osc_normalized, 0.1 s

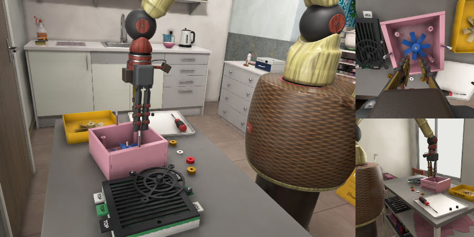R 595 137 129, 1 0 -100, 45 -89 0, 30. Camera 510 848 434, -4 -93 -37, -100 2 7

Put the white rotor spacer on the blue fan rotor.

[-0.136, -0.046, 0.001, 0.002, -0.010, -0.040, 0.55]
